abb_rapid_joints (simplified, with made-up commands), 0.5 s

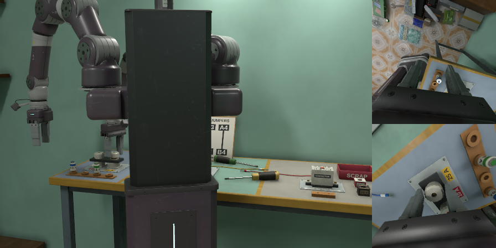R joints -45 67 21 55 0 36 3, 412 166 65, 0 1 -100, -67 74 0, 50. L joints 41 32 40 89 -1 19 -149, 341 432 138, 0 0 -100, 95 -32 0, 55. Torso joints 833. Base. Camera -1146 122 416, 98 -16 -15, -16 -99 -1
T_ROB_R: MoveAbsJ [-45.1,67.4,21.4,54.6,0.3,36.0,2.9], v10, fine, tool0;
T_ROB_R: g_MoveTo 49.6;
T_ROB_L: MoveAbsJ [40.8,32.1,39.9,88.6,-0.7,19.3,-148.6], v10, fine, tool0;
T_ROB_L: g_MoveTo 54.8;
Set_torso [833.0];
Set_base [0.0,0.0,0.0];

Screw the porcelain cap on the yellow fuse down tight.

T_ROB_R: MoveAbsJ [-45.1,67.6,21.3,54.2,0.2,36.4,-60.1], v10, fine, tool0;
